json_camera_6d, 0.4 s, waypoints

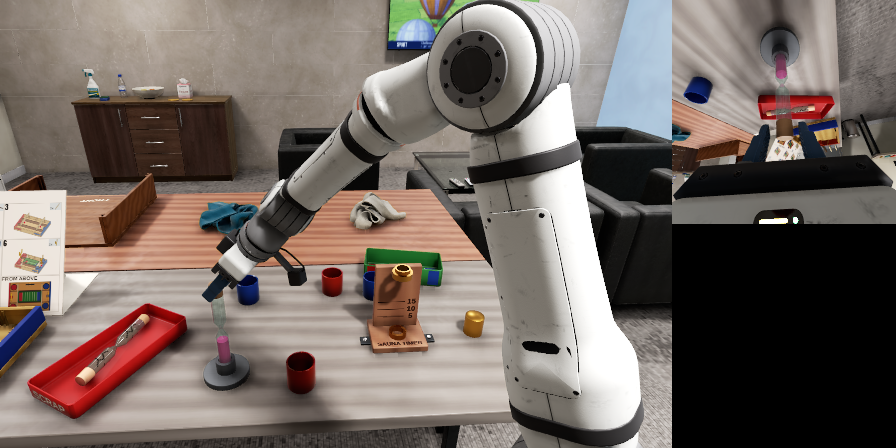R -211 112 747, -62 61 50, -30 40 -87, 41. Camera 620, 1 -91 -42
{"arm": {"position": [-0.211, 0.112, 0.747], "rotation": [0.727, 0.683, 0.067, -0.297, 0.402, -0.866], "gripper": 0.041}}

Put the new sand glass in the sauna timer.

{"arm": {"position": [-0.215, 0.115, 0.749], "rotation": [0.727, 0.684, 0.069, -0.297, 0.402, -0.866], "gripper": 0.041}}
